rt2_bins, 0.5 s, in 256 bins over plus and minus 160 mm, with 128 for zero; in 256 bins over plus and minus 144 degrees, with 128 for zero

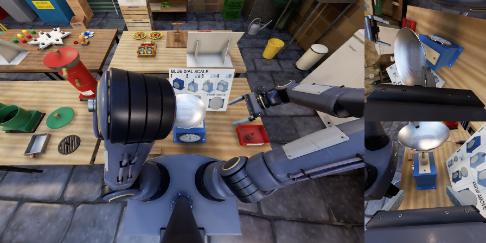R 367 -261 262, 0 72 -70, 100 1 0, 110. L 345 70 274, 22 -68 -70, -22 67 -71, 3. Base. Head 0 62. Camera 36 -2 788, 47 0 -88, 0 -100 0

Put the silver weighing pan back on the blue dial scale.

0 128 128 128 128 128 128 1 127 109 125 128 128 125 255 128 128 128 128 128
